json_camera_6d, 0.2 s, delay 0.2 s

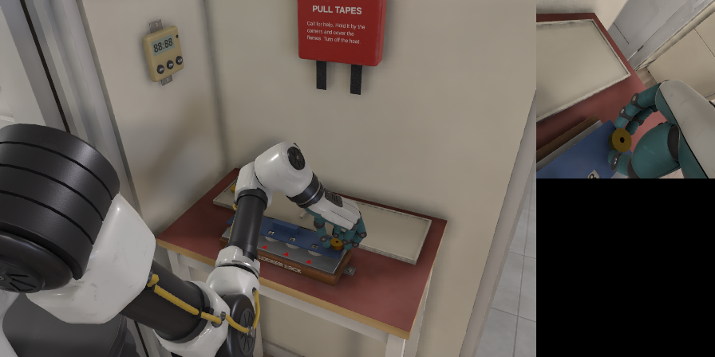R 142 128 877, 7 83 55, 100 -3 -7, 25, tips 15 25 124, 24 65 125, 7 65 124, -10 43 56, -22 42 51. Base. Camera 1525, -6 -84 -54
{"arm": {"position": [0.142, 0.128, 0.877], "rotation": [0.037, -0.551, 0.834, 0.997, -0.034, -0.067], "gripper": 0.025, "thumb": [0.015, 0.025, 0.124], "index": [0.024, 0.065, 0.125], "middle": [0.007, 0.065, 0.124], "ring": [-0.010, 0.043, 0.056], "little": [-0.022, 0.042, 0.051]}, "base": [0.000, 0.000, 0.000]}

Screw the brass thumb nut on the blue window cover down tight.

{"arm": {"position": [0.141, 0.128, 0.876], "rotation": [-0.762, -0.313, 0.567, 0.645, -0.451, 0.617], "gripper": 0.037, "thumb": [0.015, 0.020, 0.124], "index": [0.024, 0.072, 0.125], "middle": [0.006, 0.072, 0.125], "ring": [-0.010, 0.040, 0.063], "little": [-0.021, 0.040, 0.057]}, "base": [0.000, 0.000, 0.001]}
